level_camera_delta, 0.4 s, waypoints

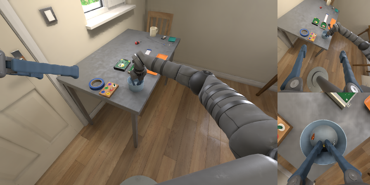R -15 599 610, -9 98 17, 87 0 49, 9. L -234 205 261, 32 66 67, 95 -22 -24, 124. Camera 625, 0 74 67, 100 0 0

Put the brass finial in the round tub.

R500504500500500500491 L500500500
